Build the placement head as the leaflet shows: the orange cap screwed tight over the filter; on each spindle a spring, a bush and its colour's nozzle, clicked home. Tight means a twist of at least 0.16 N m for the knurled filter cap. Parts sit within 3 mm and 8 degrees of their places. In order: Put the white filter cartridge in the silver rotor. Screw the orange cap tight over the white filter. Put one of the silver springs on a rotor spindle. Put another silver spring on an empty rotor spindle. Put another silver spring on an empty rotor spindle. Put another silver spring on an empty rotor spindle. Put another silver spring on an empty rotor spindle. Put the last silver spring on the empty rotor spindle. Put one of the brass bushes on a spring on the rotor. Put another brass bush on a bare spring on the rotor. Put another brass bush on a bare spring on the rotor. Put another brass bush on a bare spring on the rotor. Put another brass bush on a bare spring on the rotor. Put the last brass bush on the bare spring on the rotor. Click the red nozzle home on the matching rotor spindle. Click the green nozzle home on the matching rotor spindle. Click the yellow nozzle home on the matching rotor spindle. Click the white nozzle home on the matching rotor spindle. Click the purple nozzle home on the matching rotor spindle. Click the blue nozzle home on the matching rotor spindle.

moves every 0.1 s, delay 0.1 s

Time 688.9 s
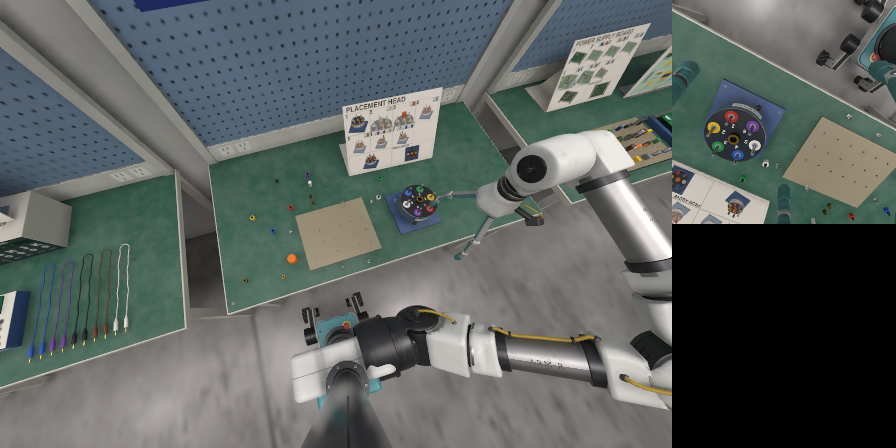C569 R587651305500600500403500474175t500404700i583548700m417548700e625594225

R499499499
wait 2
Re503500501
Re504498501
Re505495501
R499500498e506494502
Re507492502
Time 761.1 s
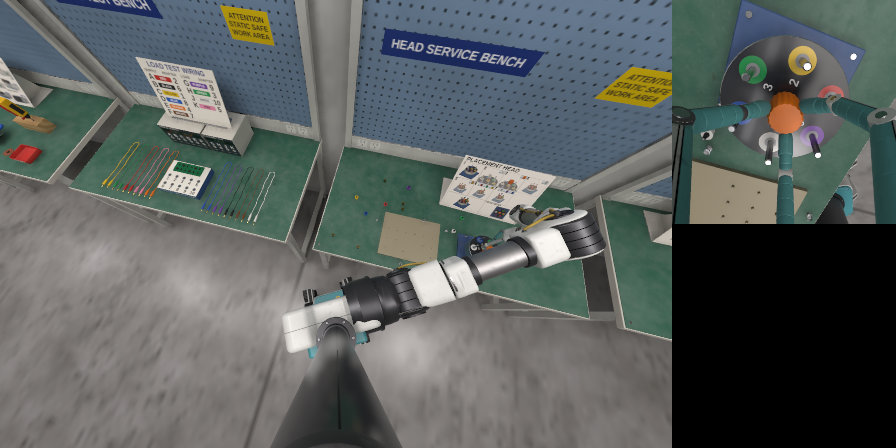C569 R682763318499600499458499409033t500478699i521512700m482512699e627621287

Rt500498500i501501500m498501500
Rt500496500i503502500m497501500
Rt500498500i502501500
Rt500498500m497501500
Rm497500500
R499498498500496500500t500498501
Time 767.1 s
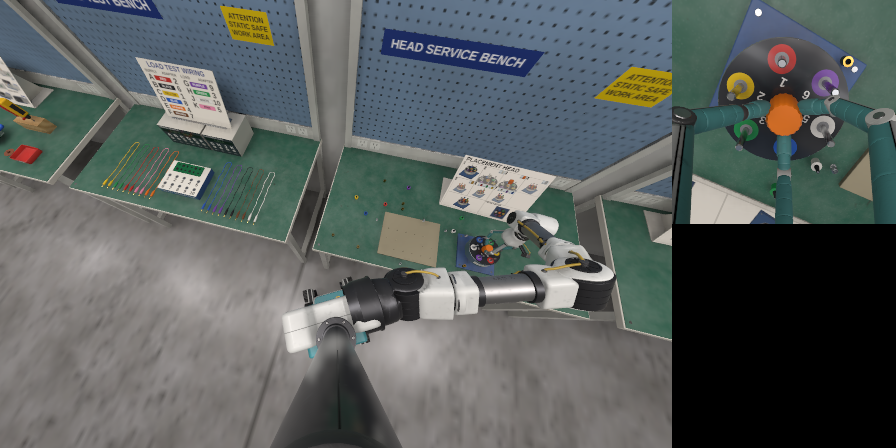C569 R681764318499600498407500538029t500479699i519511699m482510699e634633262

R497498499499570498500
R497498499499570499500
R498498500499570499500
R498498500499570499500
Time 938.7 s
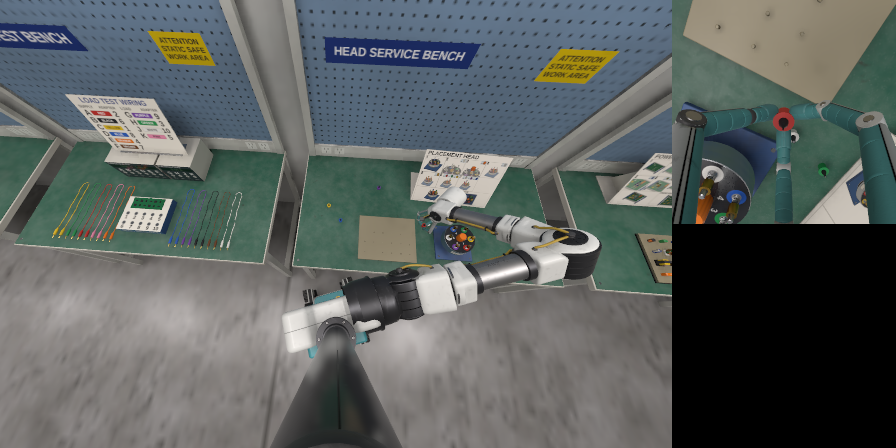C569 R609761346500600502512498599013t500487699i511507699m489506699e632628278

R564482467
R564483467
R565483466
R564485466501500500500
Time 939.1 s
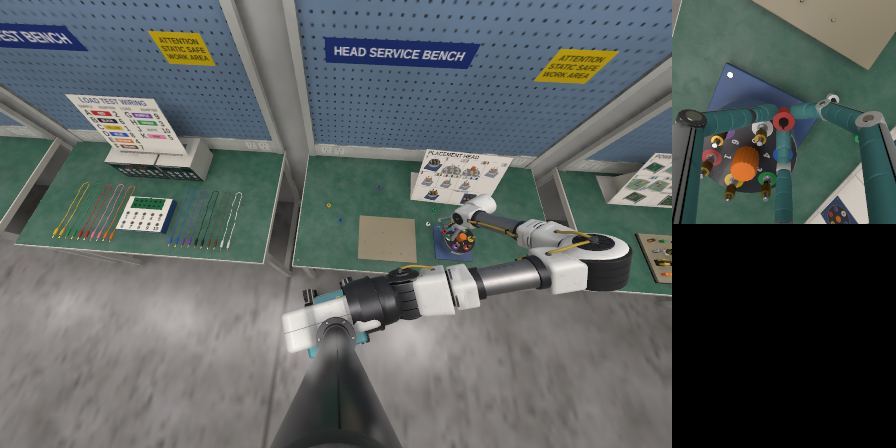C569 R631756335500600502512498599013t500487699i511506699m489506699e629615270

R562488467
R556496471
R547504475
R532513483
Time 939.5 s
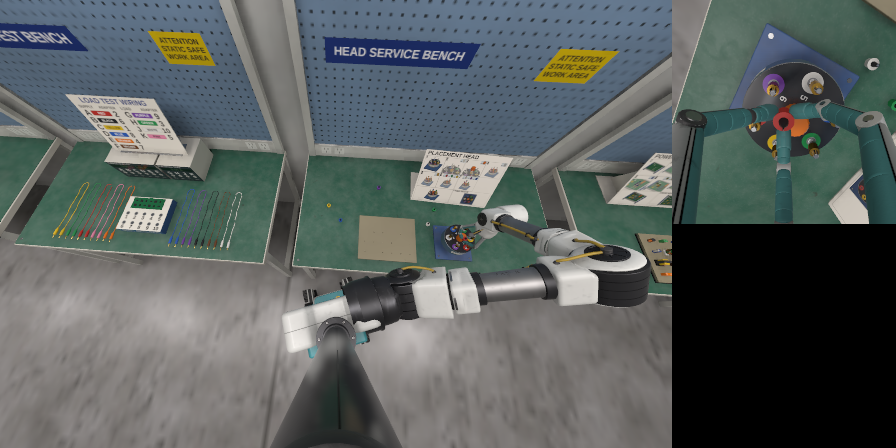C569 R653753324500600503512497599013t500487699i511506699m489506699e629612262

R517518490
R507514495
hold
R499502499500500499500
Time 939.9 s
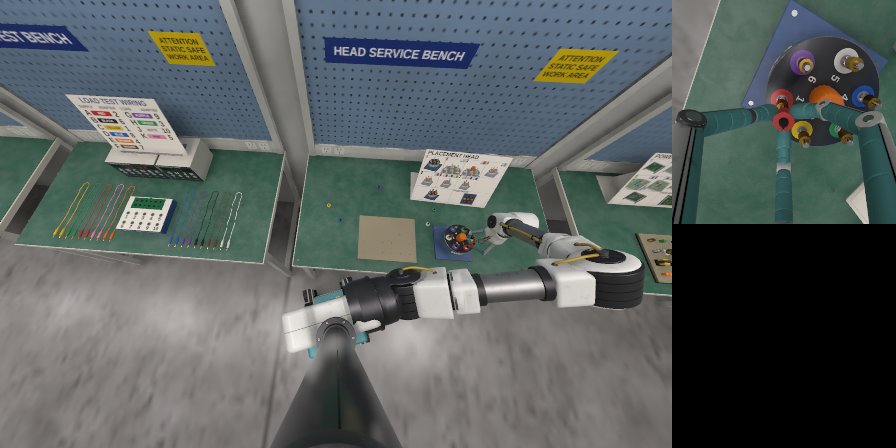C569 R659757321500600503512497599013t500487699i511506699m489506699e630615263

hold
hold
hold
hold
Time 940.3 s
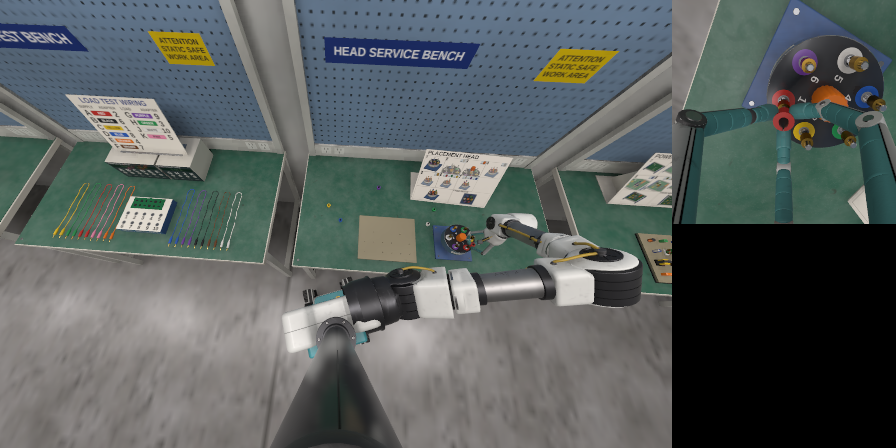C569 R660758321500600503512497599013t500487699i511506699m489506699e630616263

hold
R498498500
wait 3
R499500499
R499502499
R499503499
R499504499
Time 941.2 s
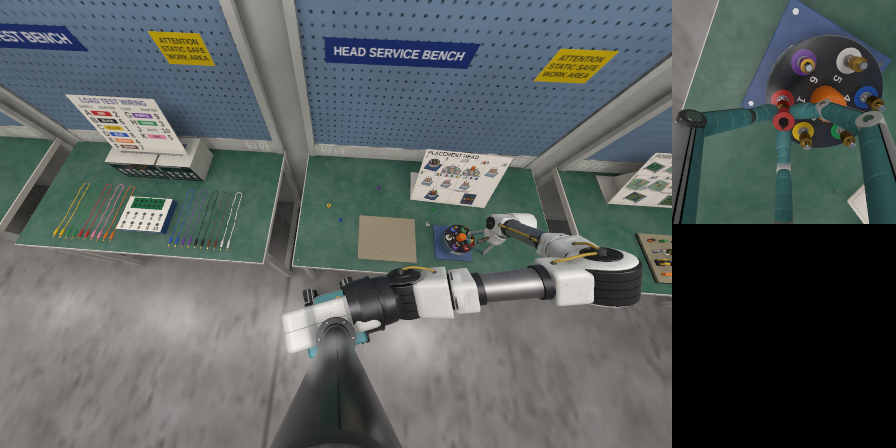C569 R659758321500600503512497599013t500487699i511506699m489506699e630616264

R499503499
R499503499
R499502500
hold
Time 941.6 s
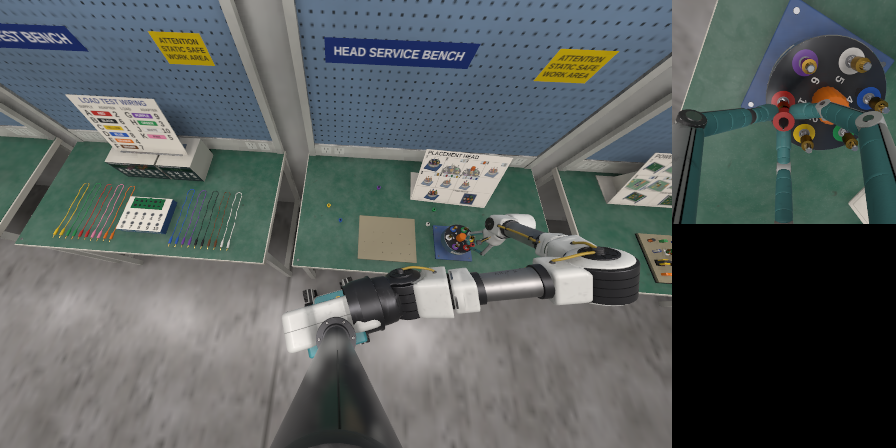C569 R660760321500600503512497599013t500487699i511506699m489506699e630616264

Rt500504499i493497498
Ri492496497m507496497
Rt500506498m508496497
Ri491495497m509495497
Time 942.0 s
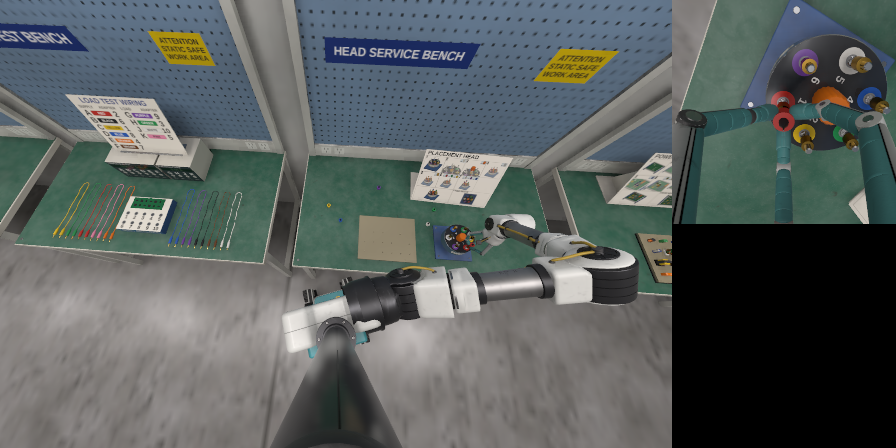C569 R660760321500600503512497599013t500487699i510507699m489506699e630617265

Rt500513495i483490493m517491493
Rt500521492i473484487m527485487
R498500499t500519493i475485488m525486488
R498501499t500515495i480487491m520489491
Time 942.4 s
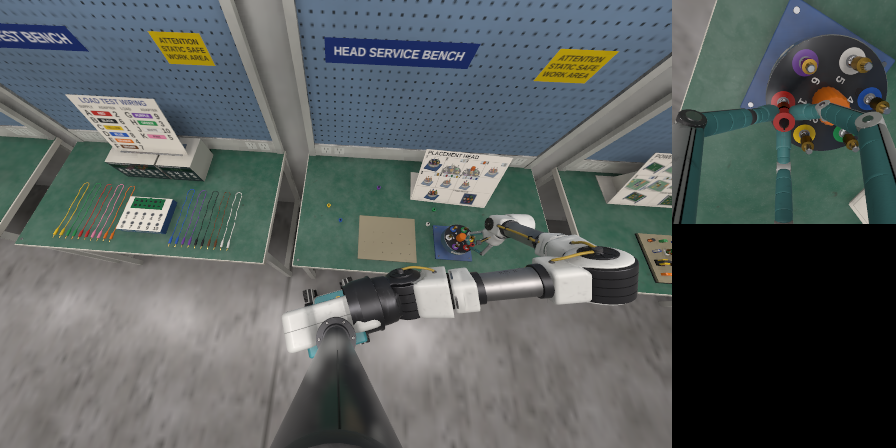C569 R660760321500600503512497599011t500489698i510506699m489506698e630617265

R498503500m520490491
R499505500t500516494i478486489m522490490
R499506500t500518493i475485488m525488489
R498507499t500521492i472483486m527487488
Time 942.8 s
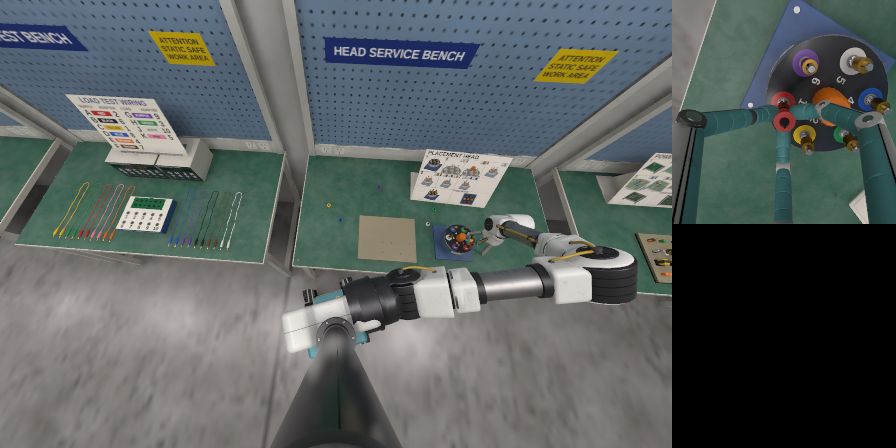C569 R660761321500600503512497599010t500489698i510506699m490505698e630617265

R498508500t500521492i470482485m528486487
R498509500
hold
hold
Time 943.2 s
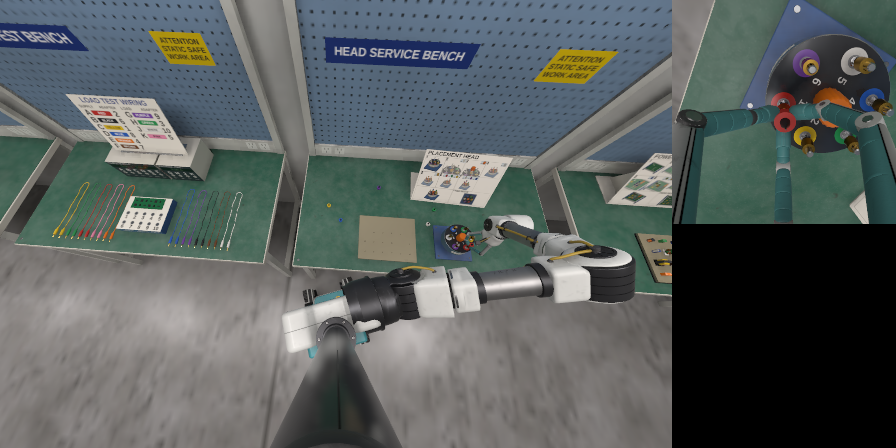C569 R660762321501600503512497599010t500489698i510506699m490505698e631618266

hold
R498501499
R498499500
R498496500i471481484m529488486
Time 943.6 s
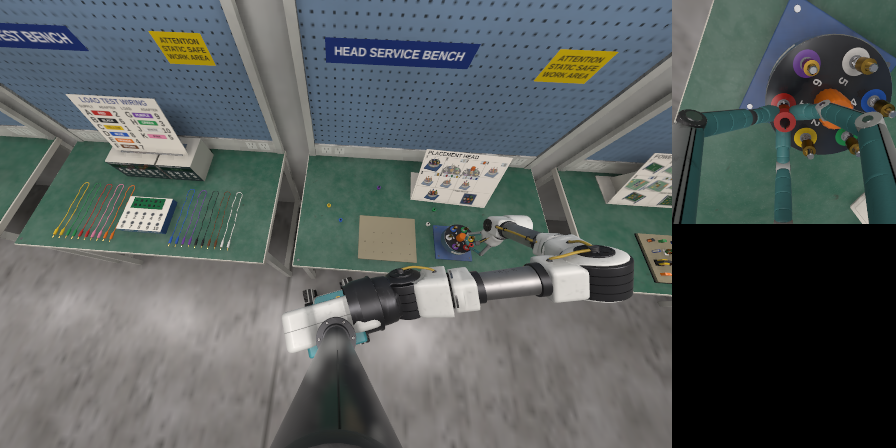C569 R660763321500600503512497599010t500489698i510506699m490505698e631619266

R498496500
hold
hold
Rt500516494i478486489m522490490
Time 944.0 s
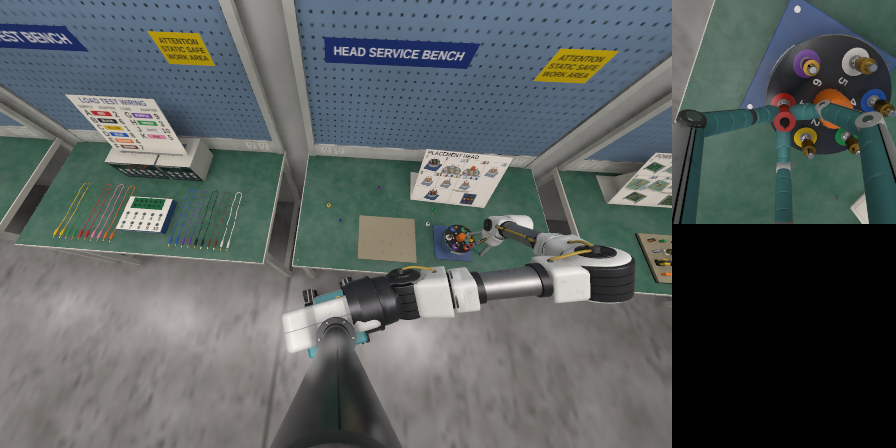C569 R659762321500600503512497599010t500489698i510506699m490505698e630618265

Rt500505498i492495497m508497497
Rt500499500i501500500m499500500
Rt500499500i501501500m499500500
Rt500499500i502501500m499501500
Rt500499500i502501500m499501500
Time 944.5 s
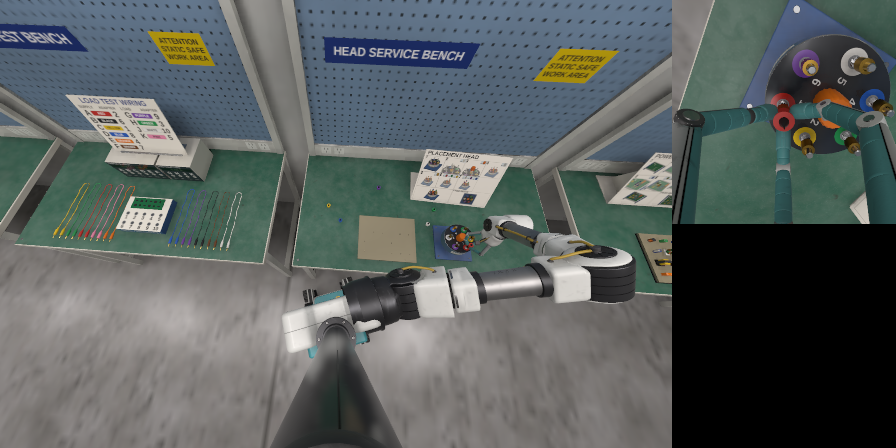C569 R659762321500600503512497599015t500486699i512507699m488506698e630618265

R499498499t500495500i505503500m496503500
Rt500491500i507504500m493504500
Rm494504501
Rt500496501
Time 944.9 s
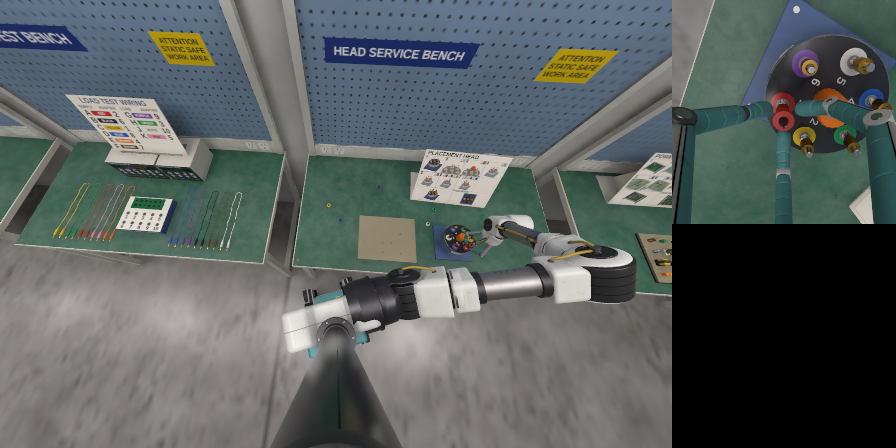C569 R659762321500600503512497599031t500477699i519511699m481510699e630618265

hold
Ri501500500
R499498500
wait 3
R498487499
R498476501
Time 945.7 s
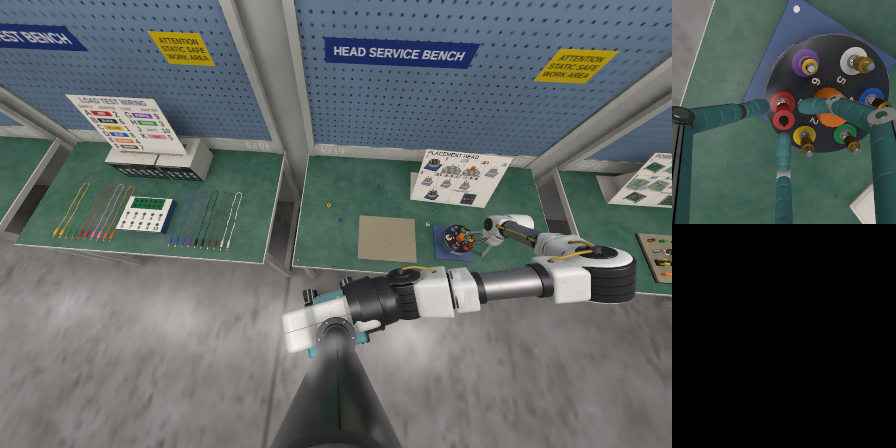C569 R660762321500600503512497599033t500477700i520511699m480511699e630618265

R494466512
R488464525
R481474543
R477487556
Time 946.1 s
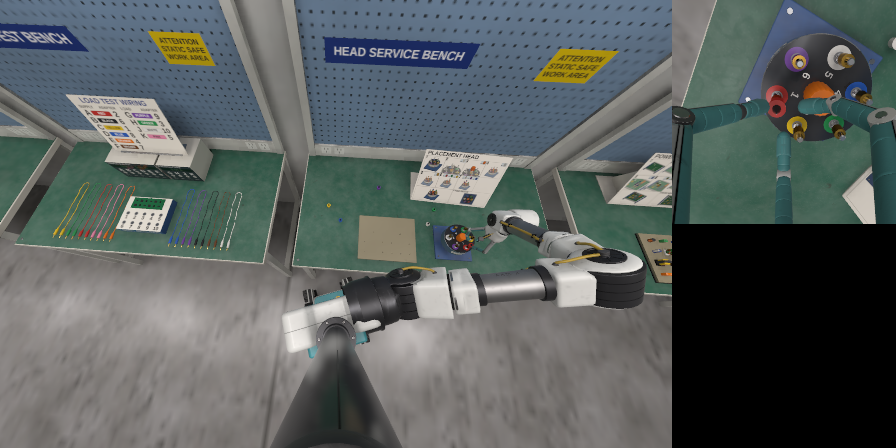C569 R658752326500600503512497599033t500477700i520511699m480511699e629614263

R474501564499500500500
R474509567
R474515566499500500500
R474519565
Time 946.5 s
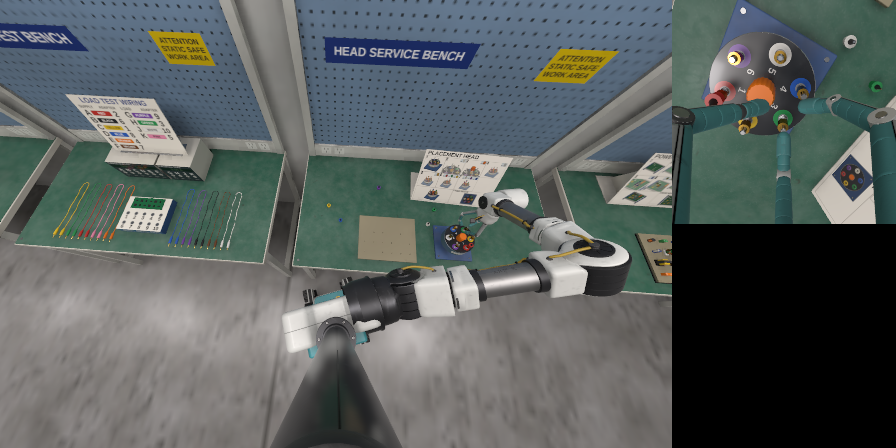C569 R651752346500600502512498599033t500477700i520511699m480511699e632625273

R475525562
R476530560500500500500
R477537556
R479544550
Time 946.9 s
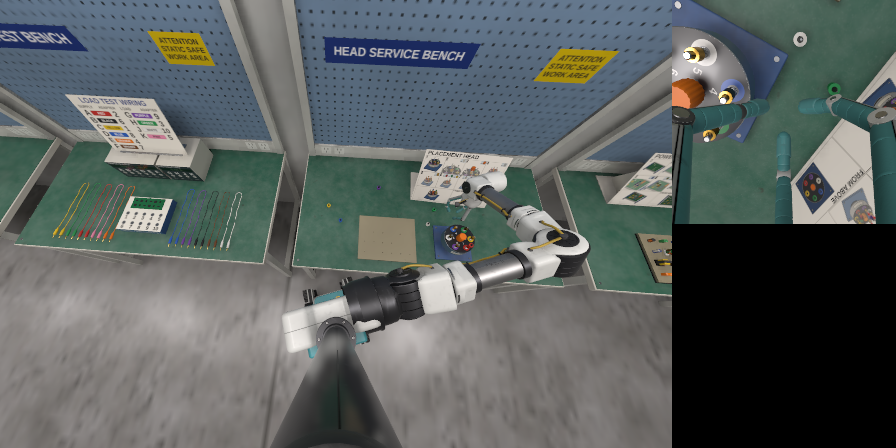C569 R644759364500600501512499599033t500477700i520511699m480511699e633640282

R482552541500500499500
R486557531
R491556519500500499500
R495550510
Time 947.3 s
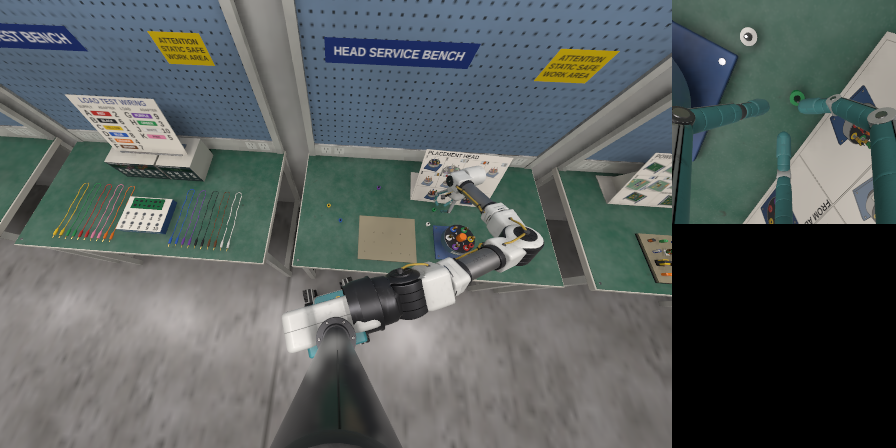C569 R638777379500600500511500599033t500477700i520511699m480511699e628669295

R497539503
R498528500
R499516499
hold
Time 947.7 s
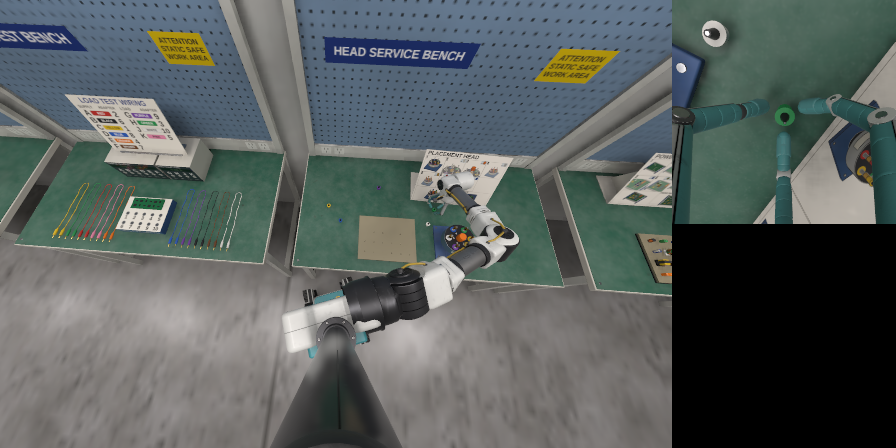C569 R637790381500600500511500599033t500477700i520511699m480511699e625676298

hold
hold
hold
hold
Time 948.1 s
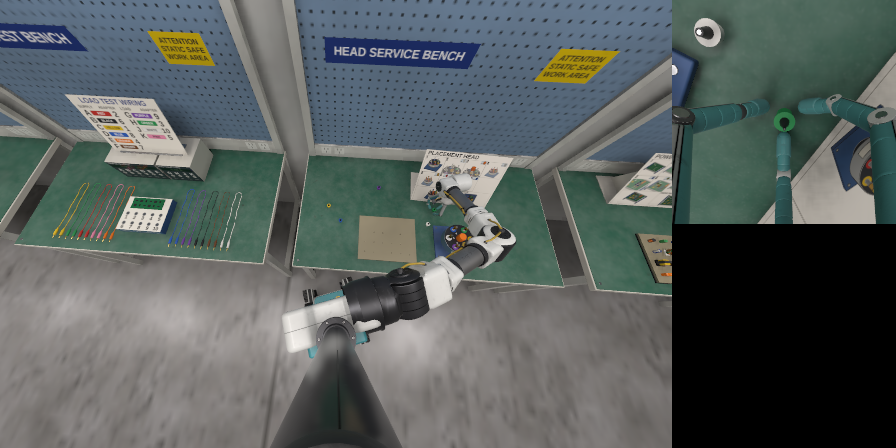C569 R637792381500600500511500599033t500477700i520511699m480511699e625677298

R499498498
R499498497
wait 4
R500497500500501500500
R501497501t500503500i498499500m502499500
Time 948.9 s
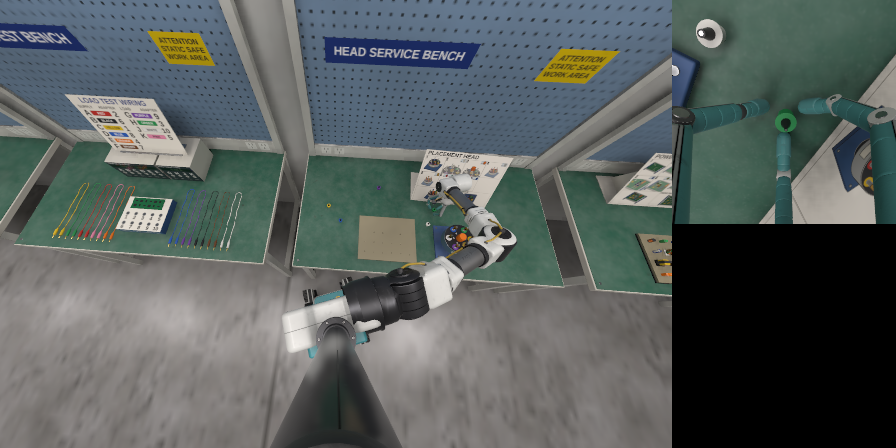C569 R637792381500600500511500599033t500477700i520511699m480511699e625677298

Rt500505500i496498500m504498500
Rt500505500m504498500
Rt500505500i496498500m504498500
R499498498500500500500t500505500i496498500m504498500
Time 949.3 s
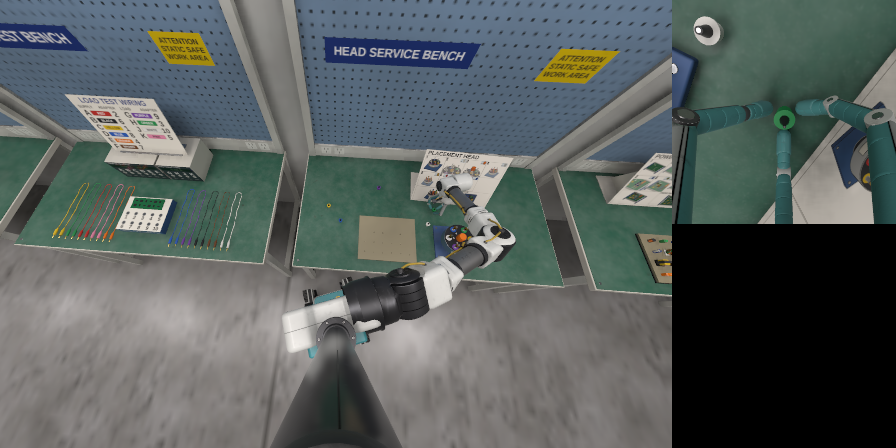C569 R637792382500600500512500599025t500481700i517510699m484509699e624677298

Rt500505500i496498500m504498500
Rt500505500i496498500m504498500
R499498499t500505500i496498500m504498500
Rt500502500i499499500m501499500
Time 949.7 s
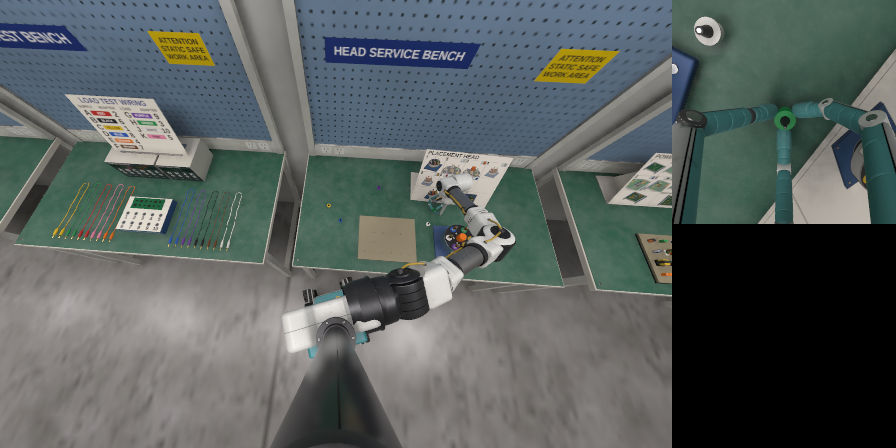C569 R637792381500600500512500599016t500487700i513508700m488507700e624677298

Rt500505498i494496498m506496498
Rt500509496i489493495m511493495
hold
Rt500507497m510494496
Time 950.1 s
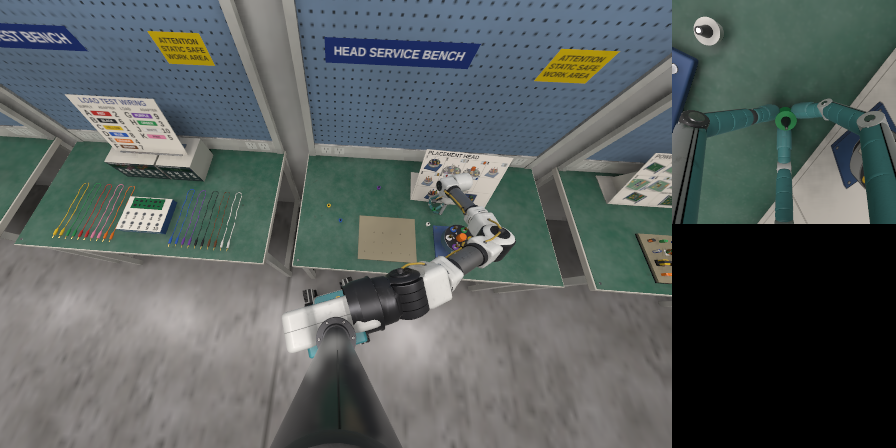C569 R637792382500600500512500599013t500489699i512508700m489507699e624678298

hold
hold
R499489498
R500479496
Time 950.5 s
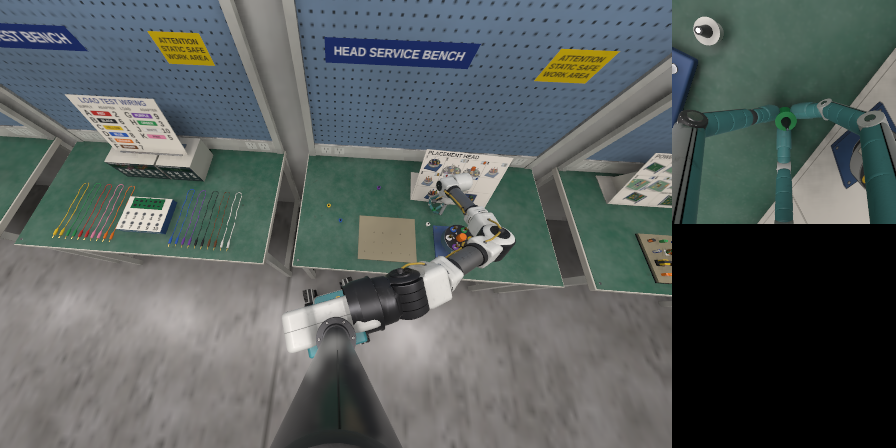C569 R637792382500600500512500599012t500489699i512507699m489506699e624678298

R505467490
R510459482
R516455472
R521453464501500500500
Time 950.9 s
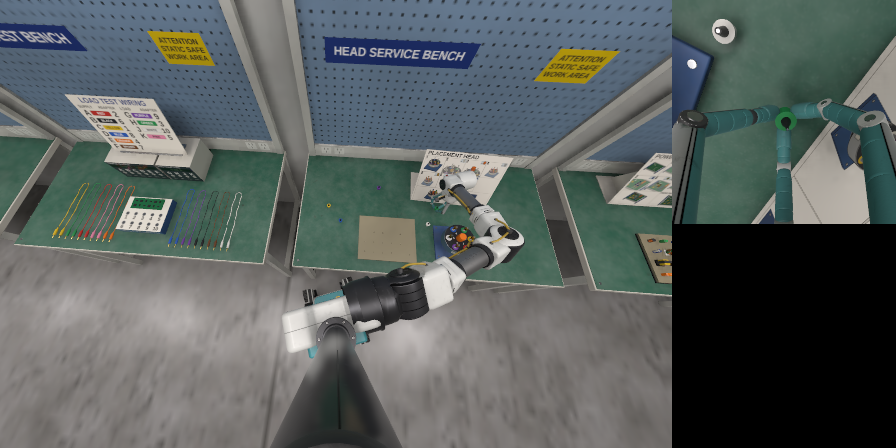C569 R639784379500600500512500599012t500489699i512507699m489506699e628671295

R524455458
R527456455
R527458454501500501500e505442476
R528460453e502448475
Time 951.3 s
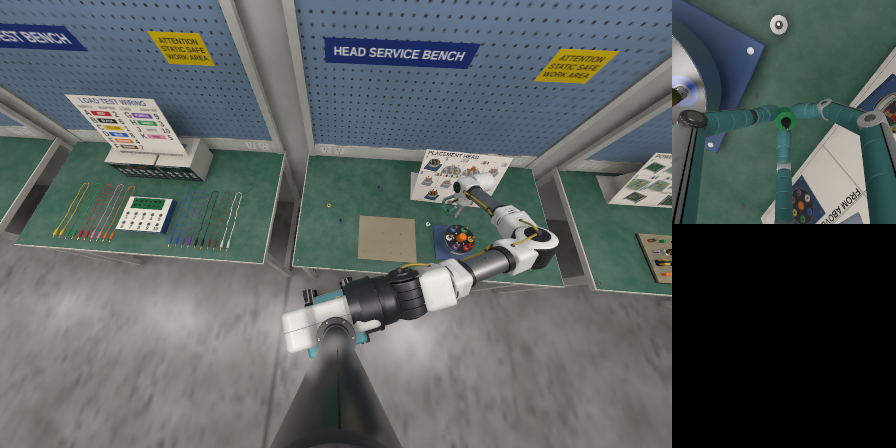C569 R646770368501600501512499599012t500489699i512507699m489506699e632650287

R528462452
R528466453
R525476457500500500500
R522487463
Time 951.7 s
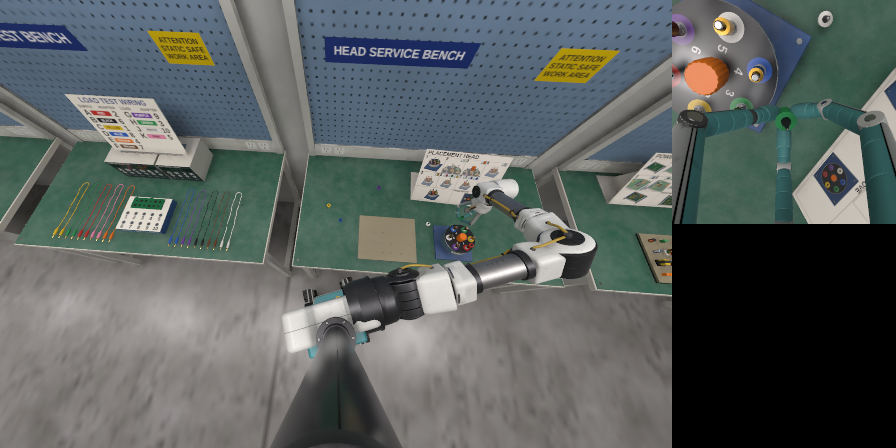C569 R655757353500600502512498599012t500489699i512507699m489506699e632631278

R514500473500500500500t500507498i490495496m510496496
R508509484
R503510493
hold
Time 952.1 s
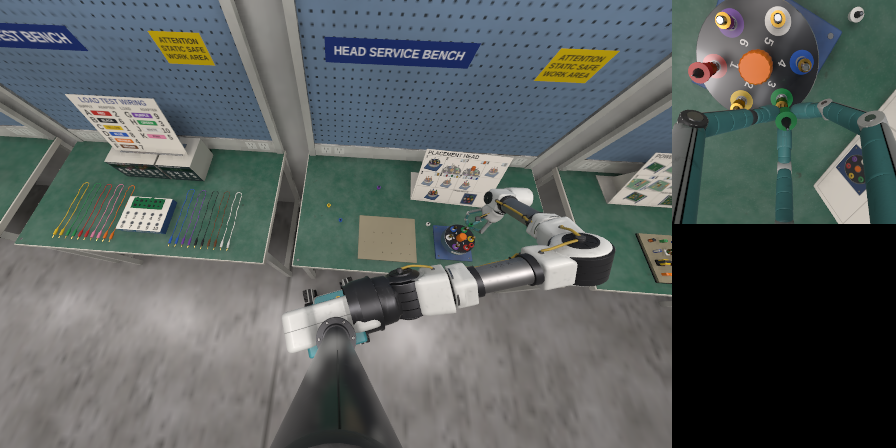C569 R661756344500600503512497599012t500489699i512507699m490507699e632625275

hold
hold
hold
R498500499
R498502500
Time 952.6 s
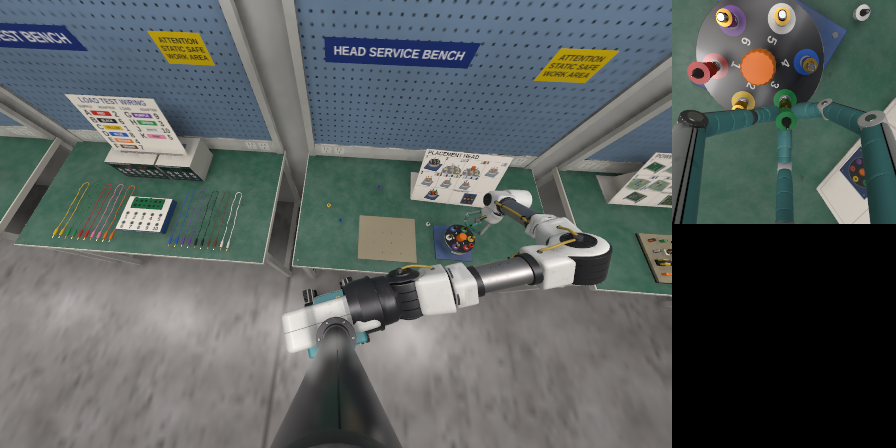C569 R662758343500600503512498599012t500489699i512507699m490507699e632626275

R498503500
R499503500
R499503499
R499503499
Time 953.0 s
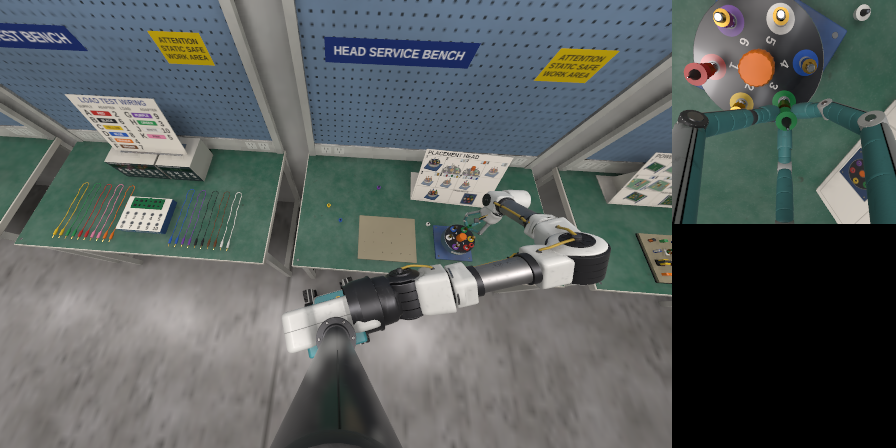C569 R662759344500600502512498599012t500489699i512507699m490507699e632627275

hold
hold
Rt500506498i488495496m509494496
hold
